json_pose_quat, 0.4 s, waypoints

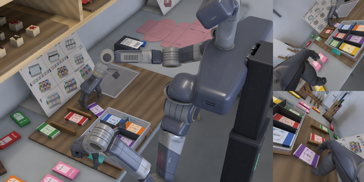R 609 21 47, 0 -1 -100, 35 94 0, 63, tips 15 8 124, 24 86 125, 6 86 125, -10 41 66, -22 40 59. L 342 405 176, 0 0 -100, -94 34 0, 69, tips 14 -5 124, 24 -89 125, 6 -89 125, -9 -41 66, -21 -39 60. Base. Camera -250 1098 1188, 39 -68 -62, -87 -50 0
{"right": {"position": [0.609, 0.021, 0.047], "rotation": [0.001, 0.177, 0.984, -0.003], "gripper": 0.063, "thumb": [0.015, 0.008, 0.124], "index": [0.024, 0.086, 0.125], "middle": [0.006, 0.086, 0.125], "ring": [-0.010, 0.041, 0.066], "little": [-0.022, 0.040, 0.059]}, "left": {"position": [0.342, 0.405, 0.176], "rotation": [0.000, -0.573, 0.819, 0.000], "gripper": 0.069, "thumb": [0.014, -0.005, 0.124], "index": [0.024, -0.089, 0.125], "middle": [0.006, -0.089, 0.125], "ring": [-0.009, -0.041, 0.066], "little": [-0.021, -0.039, 0.060]}, "base": [0.000, 0.000, 0.000]}

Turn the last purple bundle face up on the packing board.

{"right": {"position": [0.609, 0.019, 0.047], "rotation": [0.002, 0.178, 0.984, -0.003], "gripper": 0.064, "thumb": [0.015, 0.007, 0.124], "middle": [0.006, 0.085, 0.125], "little": [-0.021, 0.039, 0.059]}, "left": {"position": [0.342, 0.404, 0.175], "rotation": [0.000, -0.574, 0.819, 0.000], "gripper": 0.070, "thumb": [0.015, -0.005, 0.124], "ring": [-0.009, -0.041, 0.065], "little": [-0.021, -0.039, 0.059]}}
